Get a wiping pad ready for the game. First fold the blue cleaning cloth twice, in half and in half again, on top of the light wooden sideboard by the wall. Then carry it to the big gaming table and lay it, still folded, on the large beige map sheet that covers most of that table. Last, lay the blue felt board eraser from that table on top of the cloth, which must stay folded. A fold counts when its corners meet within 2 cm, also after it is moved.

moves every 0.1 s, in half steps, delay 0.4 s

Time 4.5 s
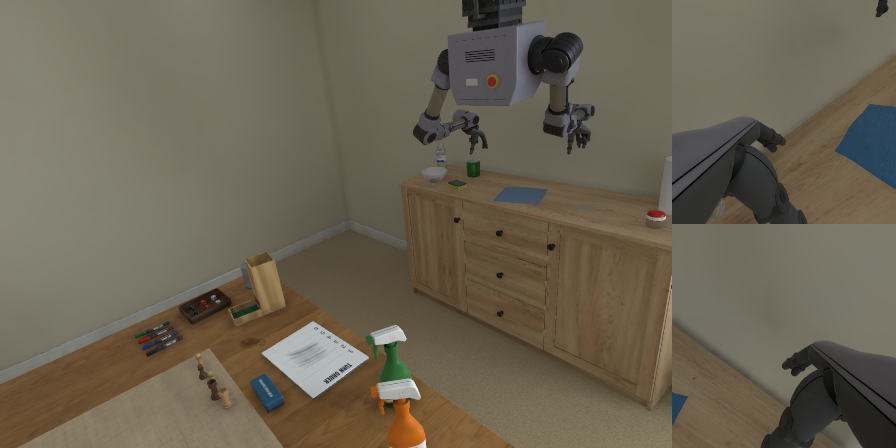C523 R764659759500600500580500560096t515488623i526605624m505606625r489540566l473538560e701604674 L665659818500600500420500440096t515512623i526395624m505394625r489460566l473462560e584609749

B455503554
B468503540
B482502524
hold
hold
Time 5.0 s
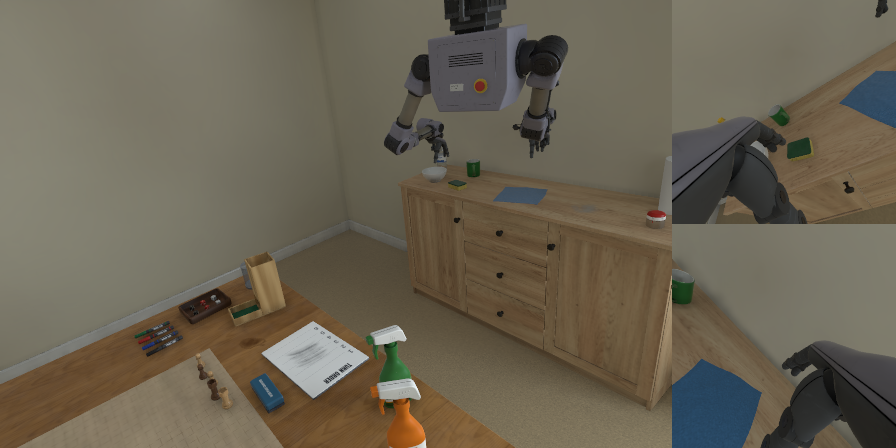C523 R718660769500600500565500576096t515488623i526605624m505606625r489540566l473538560e677604672 L609659804500600500435500424096t515512623i526395624m505394625r489460566l473462560e547609720

hold
hold
hold
hold
hold
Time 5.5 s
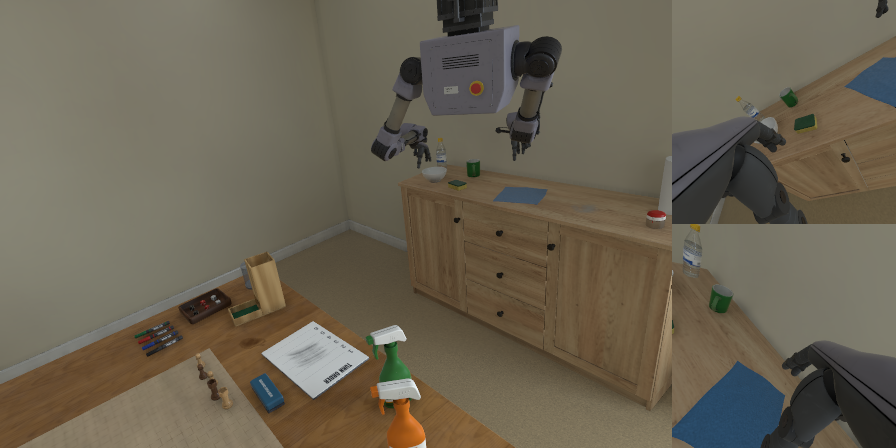C523 R702660770500600500558500581096t515488623i526605624m505606625r489540566l473538560e668604670 L590659797500600500442500419096t515512623i526395624m505394625r489460566l473462560e535609707

R502502500
R510504499502502496500
R520506496503506490500
R529510492505510486500
R539512491507512483500
R549514488510512479500
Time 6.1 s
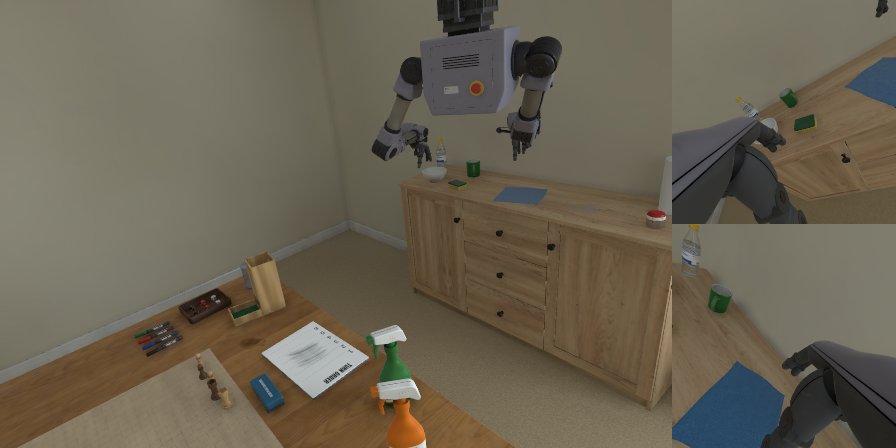C523 R703660770500600500559500581096t515488623i526605624m505606625r489540566l473538560e669604670 L590659797500600500442500419096t515512623i526395624m505394625r489460566l473462560e535609707

R555512487512512473500
R560510483517510469500
R560508483519506465500
R558504481519502463500
R550500482521496464500
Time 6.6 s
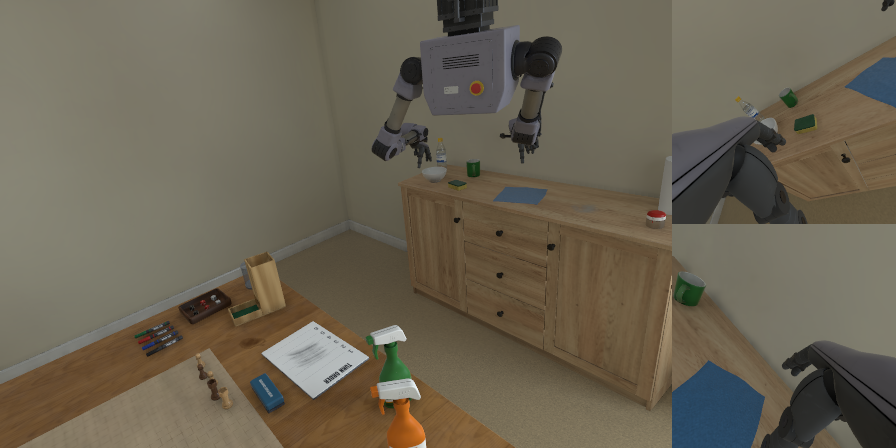C523 R713663768516598506565485575096t515488623i526605624m505606625r489540566l473538560e669606668 L590659797500600500442500419096t515512623i526395624m505394625r489460566l473462560e535609707

R542500481521490464500
R530500482521480466500
R515494489523472470500
R502484496524466476500
R489466509527458486500e500512474
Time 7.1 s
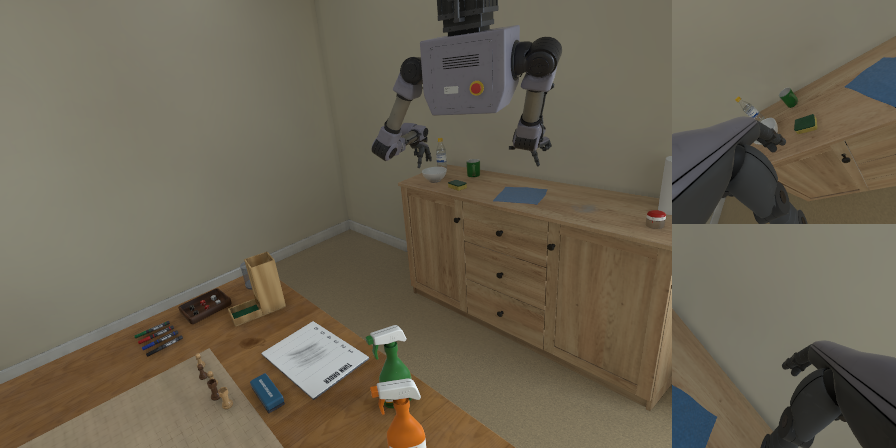C523 R730663764546586523556452568096t515488623i526605624m505606625r489540566l473538560e668610661 L590659797500600500442500419096t515512623i526395624m505394625r489460566l473462560e535609707

R482446519528454498500e506508480
R476434522525452508500
R472432518519454516500
R471436510510458521500
R474444500500460524500
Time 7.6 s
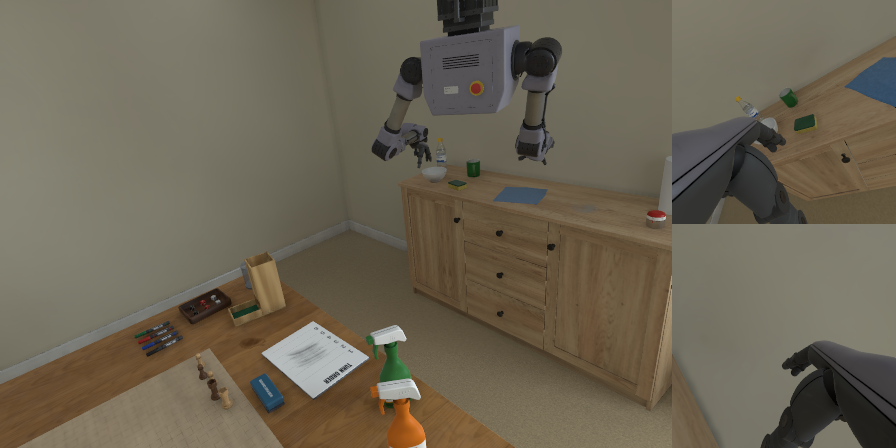C523 R731657765550566557522427565096t515488623i526605624m505606625r489540566l473538560e668614653 L590659797500600500442500419096t515512623i526395624m505394625r489460566l473462560e535609707

R477458490490464527500
R484470481482472529500
R490480471476480528500
R495486463469486530500
R503490458465496529500
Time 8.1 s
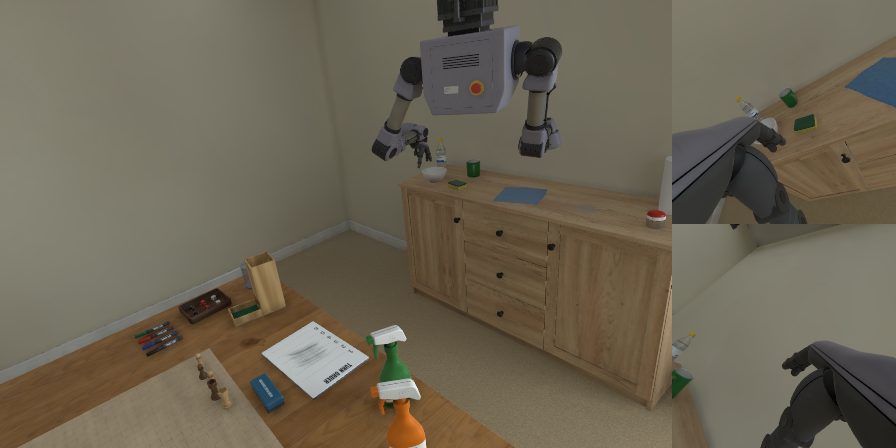C523 R722641768511565575510424564096t515488623i526605624m505606625r489540566l473538560e670614651 L590659797500600500442500419096t515512623i526395624m505394625r489460566l473462560e535609707

R510492455464504527500
R514492453464510525500
R518492453464514523500
R520492455468518521500
R520492457470520518500
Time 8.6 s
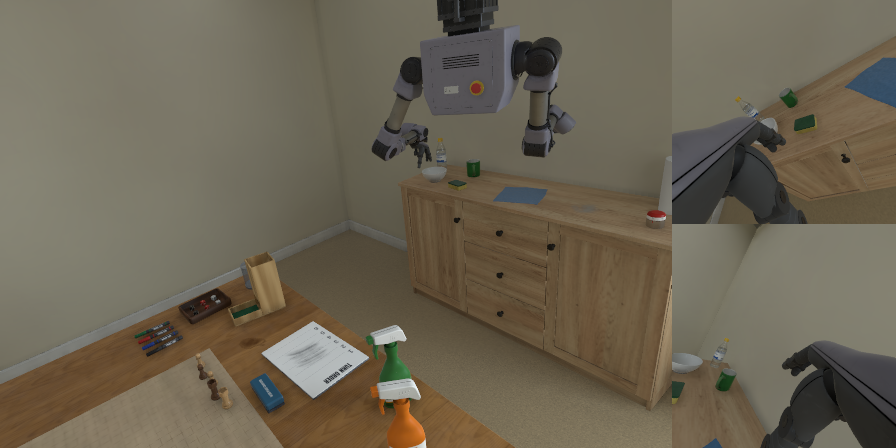C523 R720637758483581556518447583096t515488623i526605624m505606625r489540566l473538560e673614650 L590659797500600500442500419096t515512623i526395624m505394625r489460566l473462560e535609707

R517492461475520514500
R517490467479520512500
R514492473483518509500
R512494479487514507500
R507496487492510505500
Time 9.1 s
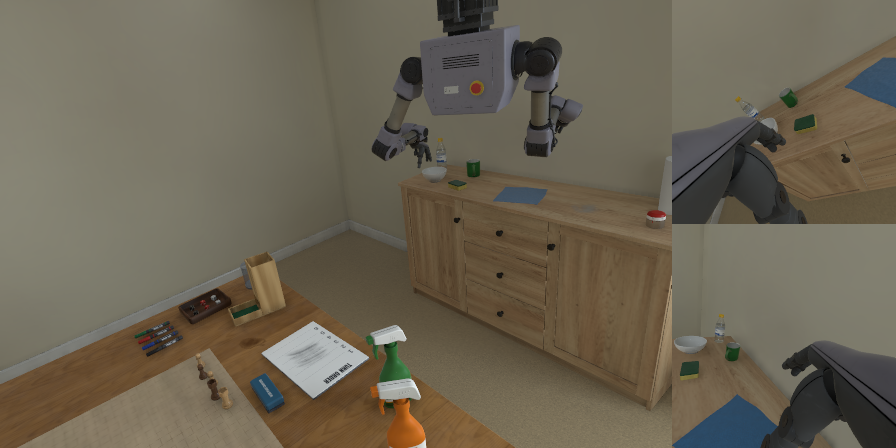C523 R724636745473590533539479590096t515488623i526605624m505606625r489540566l473538560e675614650 L590659797500600500442500419096t515512623i526395624m505394625r489460566l473462560e535609707

R505498492
hold
hold
hold
Rt500502501i500498501m500498500 L524492496498500496500t500498501i500502501m500502500
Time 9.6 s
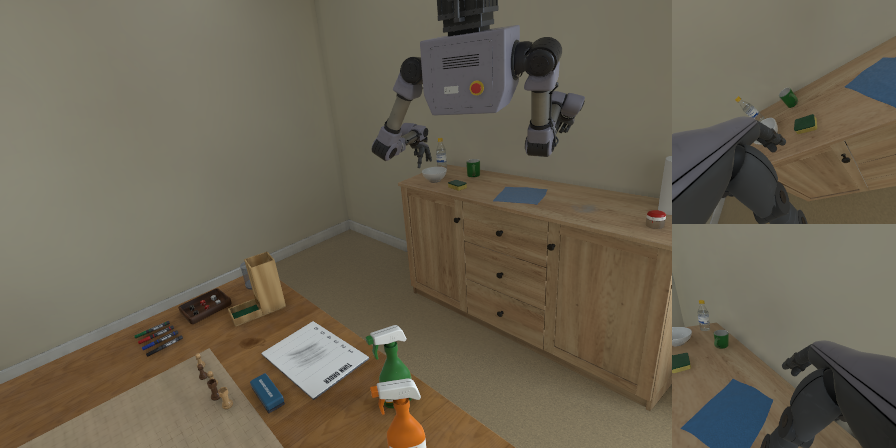C523 R727634739470592526552492585096t515488623i526605624m505606625r489540566l473538560e675614650 L590659797500600500442500419096t515512623i526395624m505394625r489460566l473462560e535609707

Rt500505502l500500499 L551482492497502492500t500495502l500500499
Rt500515503i500493502m500492501r500500498l500500498 L575474488495504490500t500485503i500507502m500508501r500500498l500500498
Rt500501500i500497500m500498500r500500499l500499500 L590468485493504487500t500499500i500503500m500502500r500501500l500501500
Rt500501500i500495500m500496500r500500501l500500501 L598466484491504487500t500499500i500504500m500504500r500500501l500500501
Rt500501499i500496499m500495499r500500501l500500501 L600466484493504487500t500499499i500504499m500505499r500500501l500500501
Rt500507500i499493500m500491500 L600466484493504485500t500493500i499507500m500509500
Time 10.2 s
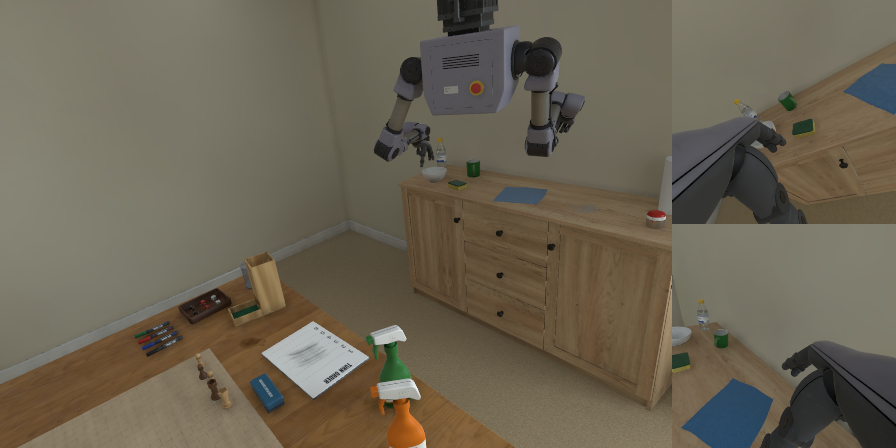C523 R727634739470592526552492585096t515490624i526604625m505605625r489540566l473538560e675614649 L596657796503600499441501419096t515510624i526396625m505395625r489460566l473462560e538611707

Rt500508499i499491500m500490500 L598466482491504485500t500492499i499509500m500510500
Rt500508499i499490500m500489500 L598466484491504485500t500492499i499510500m500511500
Rt500508500i499490500m500489500 L602466484493504485500t500492500i499511500m500511500
Rt500510500i499490500m500489500 L602466484493504485500t500490500i499511500m500511500
Rt500511500i499495500m500495500 L596466484493504485500t500489500i500505500m500505500
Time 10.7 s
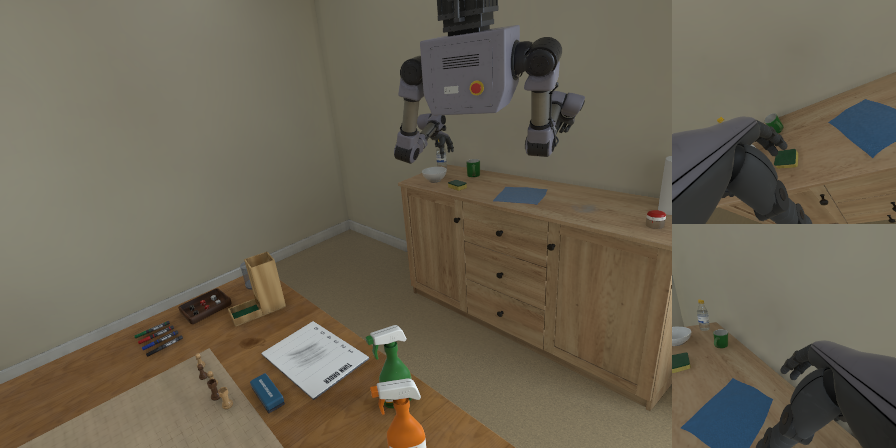C523 R727634739470592526551492585083t515498625i525595625m505596625r489540566l473538560e675614649 L622649791515599492439503421082t515502625i525405625m505404625r489460566l473462560e560617707

Rt500510500i500495500m500495500 L590468485493504485500t500490500i500505500m500505500
Rt500509500i500495500m500495500 L581472487493502487500t500491500i500505500m500505500
Rt500503500m500495500 L563480489495502492500t500497500m500505500
Rt500503500i500495500m500495500 L543486494497502494500t500497500i500505500m500505500
Rt500504499m500497499 L518494498t500495499m500503499r500500499l500500499
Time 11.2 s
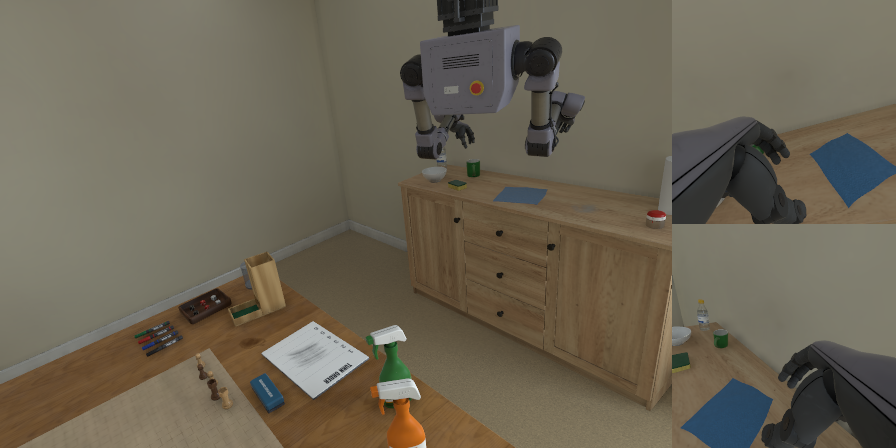C523 R727634739470592526551492585054t515512625i524580625m505580625r489540566l473538560e675614649 L649639787527595484436506423053t515488625i523420625m505420625r489460566l473462560e584617707

Rt501514497i499493499m500494498r500500497l500500498 Lt501486497i499507499m500507498r500500497l500500498
Rt500501500i500498500m500498500r500500501l500500499 L500500500t500499500i500501500m500501500r500500501l500500501
Rt500504500i500497500m500497500r500500499 Lt500497500i500503500m500503500r500500501l500500501
Rt499494501i500502500m500502501r500500502l500500501 Lt499507501i500498500m500498501
Li500499500
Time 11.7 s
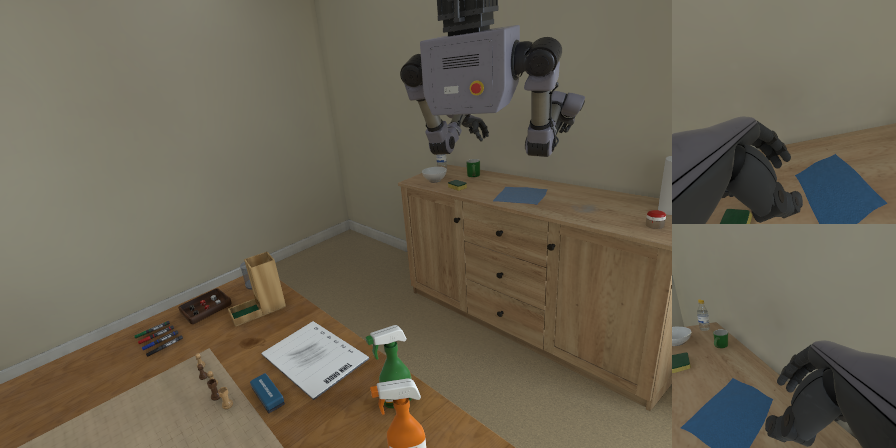C523 R727634739470592526551492585039t515520624i523574625m505574625r489540566l473538560e675614649 L664634784534592480435507424038t515480624i523426625m505426625r489460566l473462560e596614707

R500502500r500500501 L498502500
R500510500e500510500 L498510500e500512500
R500522500e500522500 L500522500e500522500
R500532500e500532502 L500532500e502534500
R500540500e500540500 L500540500e500540500
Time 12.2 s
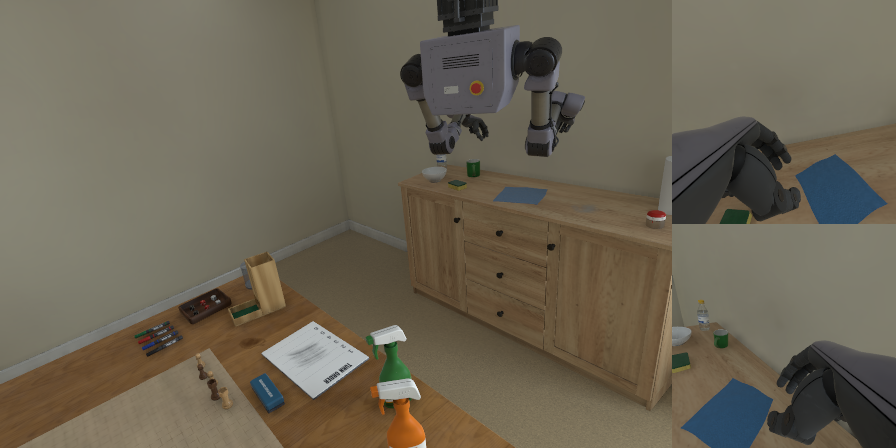C523 R727634739470592526551492585034t515523624i523572625m505572625r489540566l473538559e675614649 L664634784534592480435508424034t515477624i523428625m505428625r489460566l473462560e596614707

R500548500e500544498 L500548500e498544498
R500554500e498544498 L500554500e498544498
R500546500e500542498 L500546500e498542498
R500542500e500540500 L500540500e500542498
R500540500e500540500 L500540500e500540500
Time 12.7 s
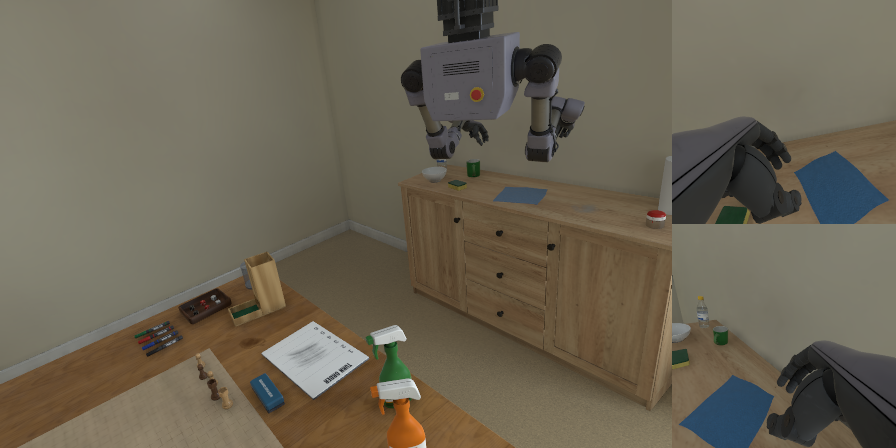C523 R727641739470592526551492585036t515522624i523572625m505573625r489540566l473538559e675621649 L664641784534592480435508424036t515479624i523428625m505428625r489460566l473462560e596621707

R500540500e500540500 L500540500e500540500
R500540500e500540500 L500540500e500540500
R500540500e500542500 L500540500e500542500
R500542500e500542500 L500542500e500542500
R500538500e500540500 L500538500e500540500
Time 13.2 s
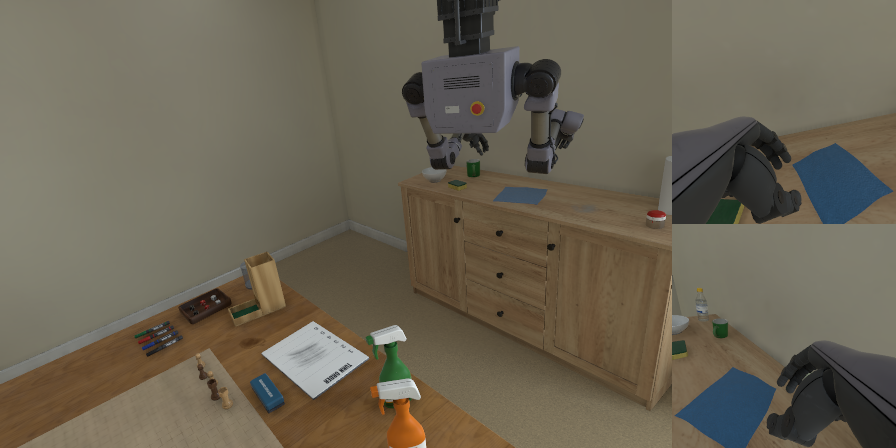C523 R727654739470592526551492585036t515522624i523572625m505573625r489540566l473538559e675632649 L664654784534592480435508424036t515479624i523428625m505428625r489460566l473462560e596632707

R500540500e500540500 L500540500e500540500
R500538500e500540500 L500538500e500540500
R500538500e500540500 L500538500e500540500
R500538500e500540502 L500538500e500540500
R500540500e500540500 L500542500e500542500
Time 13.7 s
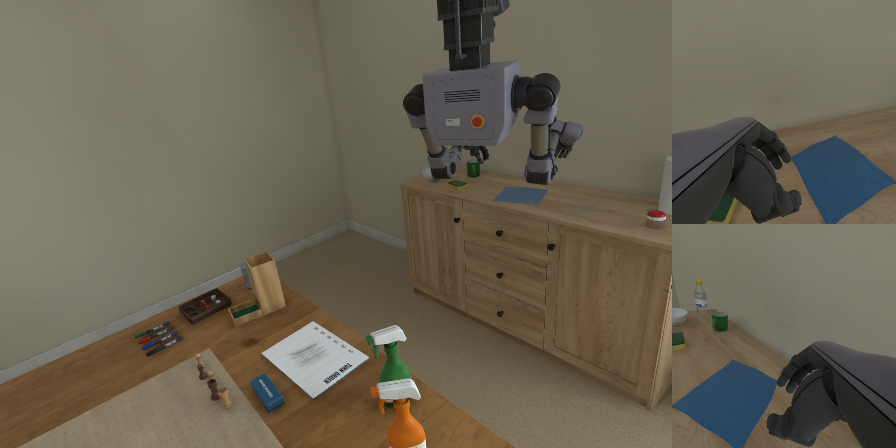C523 R727665739470592526551492585036t515522624i523572625m505573625r489540566l473538559e675643649 L664665784534592480435508424036t515479624i523428625m505428625r489460566l473462560e596643707

R500540500e500540500 L500540500e500540500
R500540500e500540500 L500540500e500540500
R500542500e500542500 L500540500e500542500
R500538500e500542502 L500538500e502542500
R500530500e502540504 L500530500e502540502
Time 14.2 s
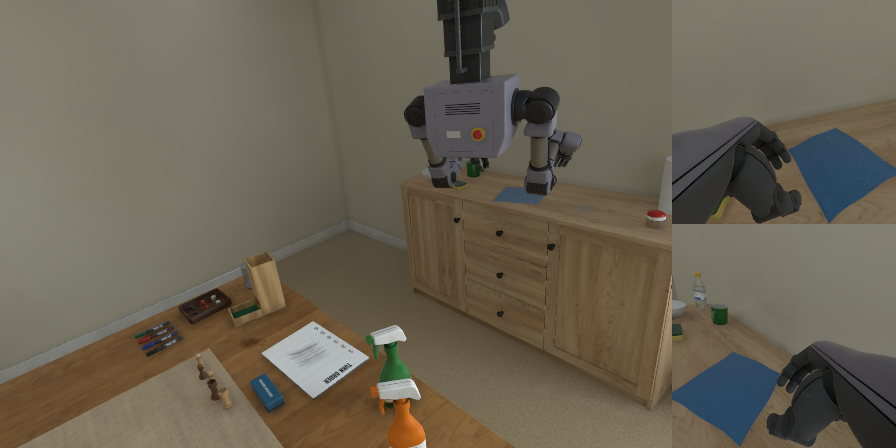C523 R727675739470592526551492585036t515522624i523572625m505573625r489540566l473538559e675654649 L664675784534592480435508424036t515479624i523428625m505428625r489460566l473462560e596654707

R500518500e502528504 L500518500e502528502
L500508500
hold
hold
hold
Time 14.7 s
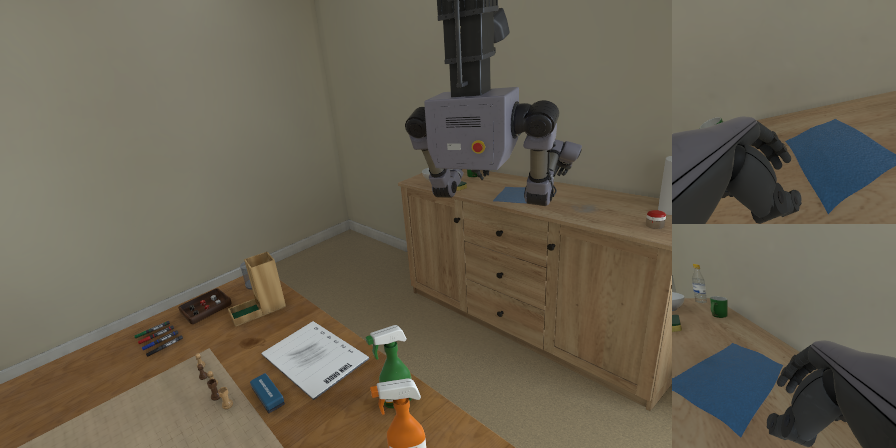C523 R727685739470592526551492585036t515522624i523572625m505573625r489540566l473538559e675665649 L664685784534592480435508424036t515479624i523428625m505428625r489460566l473462560e596665707

R500516524496500498500 L523516508502500504500
R500530548493500493500 L547530516505500508500
R503538566491502489500 L564536523507498513500
R502544572489502487500 L570542524509498515500
R500546574489502487500 L572546522509500515500
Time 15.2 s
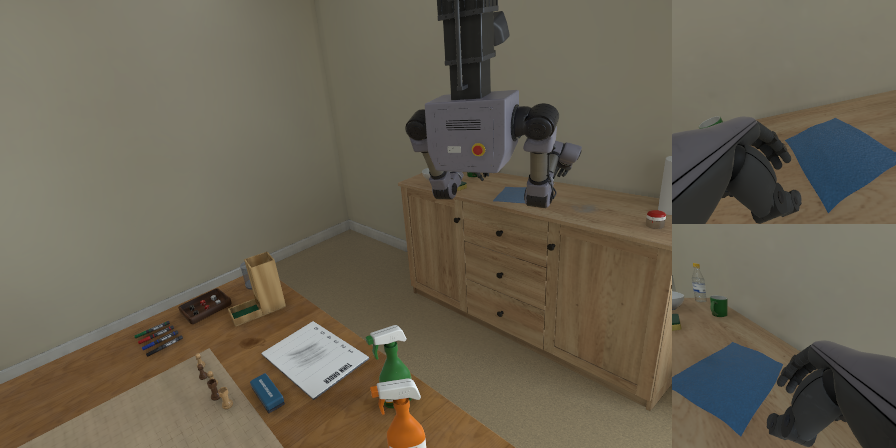C523 R727686739470592526551492585036t515522624i523572625m505573625r489540566l473538559e675667650 L664686784534592480435508424036t515479624i523428625m505428625r489460566l473462560e596666707

R500544576489502487500 L574546522509500515500
R500544576489502487500 L570544524509498515500
R500546572489500487500 L568544522509498515500
R500542554489500485500 L553542516511498515500
R499540536487502485500 L537540509511498515500
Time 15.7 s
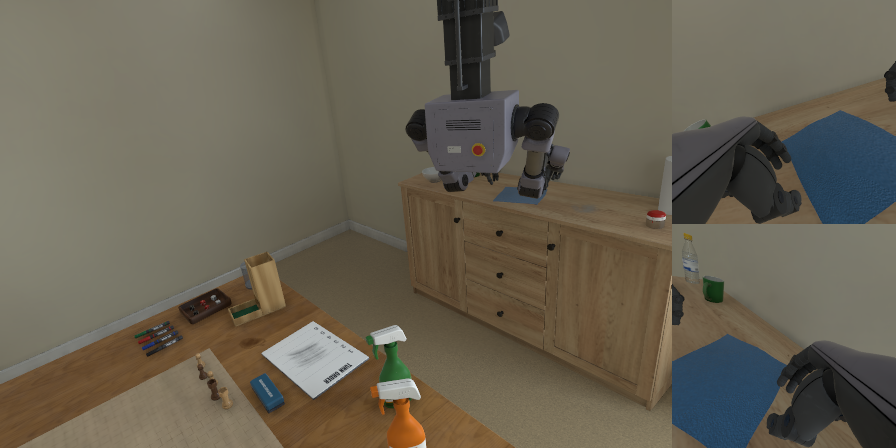C523 R728697755478596518552496586036t515522624i523572625m505573625r489540566l473538559e674659665 L680697790524596485435504424036t515479624i523428625m505428625r489460566l473462560e611659710

R496540522487502485500 L520542504511500517500
R495538514487500485500 L514538503511500517500
R497522508493500489500 L508522501
R500508502
hold
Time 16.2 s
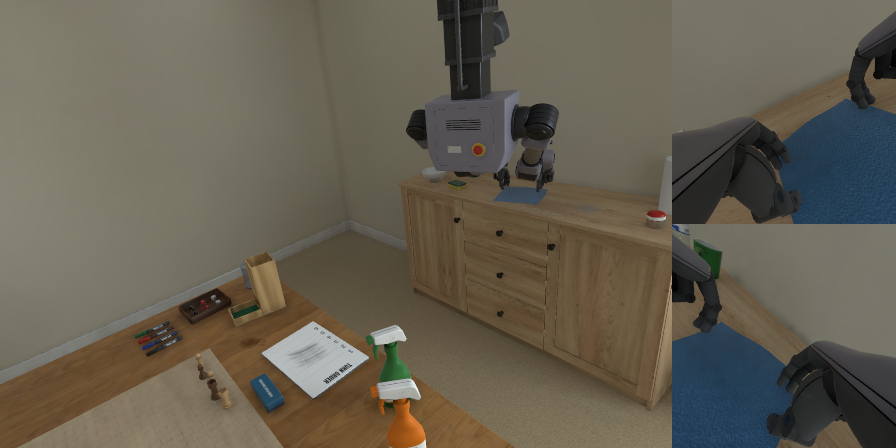C523 R728708770490599507552499585036t515522624i523572625m505573625r489540566l473538559e678647680 L695708795510599493435501424036t515479624i523428625m505428625r489460566l473462560e624646718

hold
hold
hold
L500502500
R500504500 L500506500
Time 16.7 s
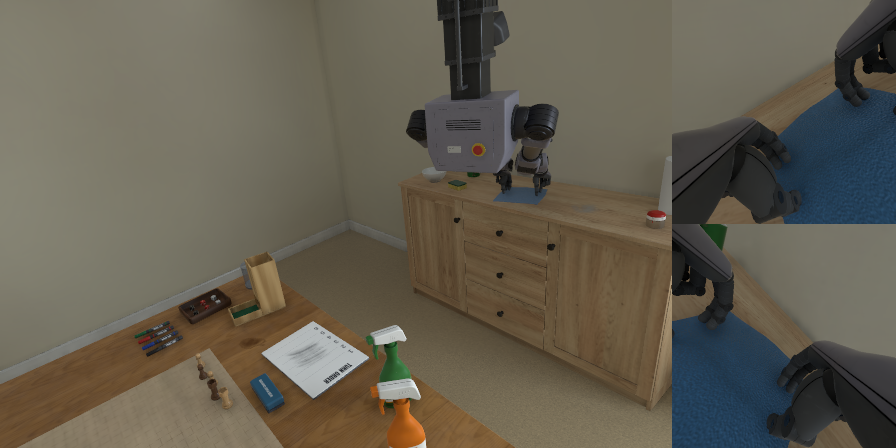C523 R728713772497600501552500585036t515522624i523572625m505573625r489540566l473538559e679642684 L696713795503600498435500424036t515479624i523428625m505428625r489460566l473462560e627641721

R500506500 L500508500
R500508500 L500508500
R500508500 L500508500
R500508500 L500508500
R498510498 L498510500m500499501
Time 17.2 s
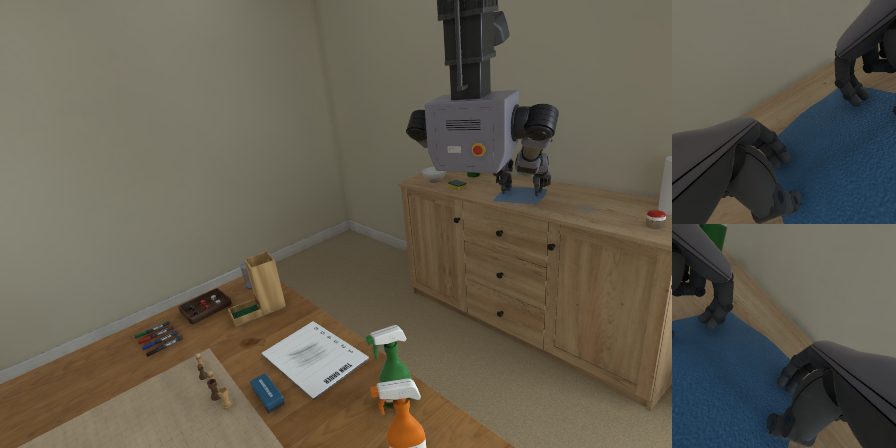C523 R728714772497600501552500585036t515522624i523572625m505573625r489540566l473538559e679642684 L696714795503600498435500424036t515479624i523428625m505428625r489460566l473462560e628641721

Rm500501501 L498510498500500502500
R498508496t500501501i500500501 Lt500498500i500499500m500498501
Ri500501501 L496508496t500497501
Rt501510499i500497500m500497500r500500499l500500499 Li500502500m500502501
Rt502523495i499490498m500490498r500500497l500500498 Lt500494500i499506500m500506500
